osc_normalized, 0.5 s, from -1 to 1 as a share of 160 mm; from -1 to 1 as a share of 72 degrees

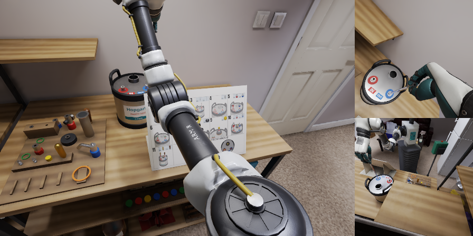R 549 -580 379, 0 -7 -100, 84 -54 4, 0, tips 15 38 124, 24 52 125, 6 51 125, -10 41 60, -21 40 55. Base. Head -56 38. Camera 83 -77 609, 38 -65 -65, -83 -56 7

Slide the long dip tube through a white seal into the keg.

[-0.002, 0.009, -0.366, 0.000, 0.000, 0.000, 1.00, 0.000, 0.000, 0.000, 0.000, 0.000, 0.000, 0.000, 0.000, 0.000, 0.000, 0.000, 0.000, 0.000, 0.000, 0.000, 0.000, 0.000, 0.000, 0.000, 0.000]
